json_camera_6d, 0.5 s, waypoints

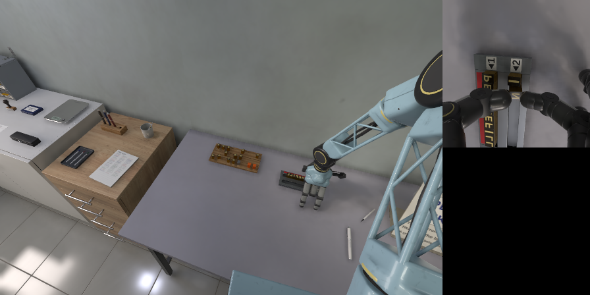R 423 183 1007, 10 59 80, -31 78 -54, 10, tips 0 -19 158, 30 94 176, 0 15 160, -30 99 175. Camera 1644, 0 -69 -72
{"arm": {"position": [0.423, 0.183, 1.007], "rotation": [0.944, 0.197, -0.264, -0.314, 0.782, -0.539], "gripper": 0.010, "thumb": [0.000, -0.019, 0.158], "index": [0.030, 0.094, 0.176], "middle": [0.000, 0.015, 0.160], "ring": [-0.030, 0.099, 0.175]}}

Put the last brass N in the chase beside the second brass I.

{"arm": {"position": [0.428, 0.186, 1.013], "rotation": [0.947, 0.201, -0.251, -0.318, 0.712, -0.627], "gripper": 0.000, "thumb": [0.000, -0.014, 0.155], "index": [0.030, 0.094, 0.176], "middle": [0.000, 0.008, 0.156], "ring": [-0.030, 0.099, 0.175]}}
